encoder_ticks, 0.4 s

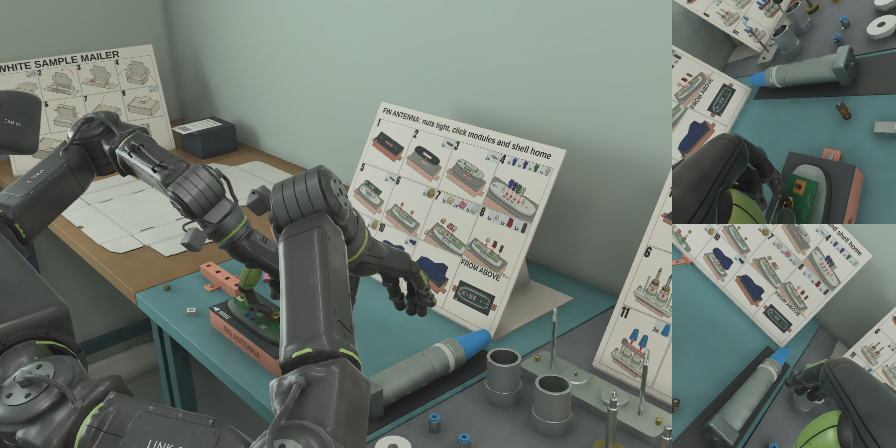R joints 109 72 -73 121 -90 88 -139, 410 -274 152, 0 1 -100, 98 18 1, 96, tips 15 -12 123, 21 106 124, 4 106 125, -13 107 122, -28 104 102. L joints 110 24 -95 114 79 -63 55, 413 -38 56, -1 2 -100, -74 67 2, 2, tips 17 -34 106, 18 -58 108, 7 -44 65, -10 -42 58, -22 -41 53. Torso joints 229. Base. Camera -93 -928 641, 53 75 -40, 80 -59 -6
3286,2864,1223,3427,1020,3052,462,96,15,-12,123,21,106,124,4,106,125,-13,107,122,-28,104,102,3303,2323,970,3350,2949,1330,2672,2,17,-34,106,18,-58,108,7,-44,65,-10,-42,58,-22,-41,53,229,0,0,2048

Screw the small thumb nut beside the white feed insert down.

3287,2865,1223,3428,1020,3052,463,96,15,-12,123,21,106,124,4,106,125,-13,107,122,-28,104,102,3182,2342,1071,3210,3239,1360,1964,0,18,-40,103,20,-50,104,7,-44,63,-10,-43,57,-22,-42,51,229,0,0,2048
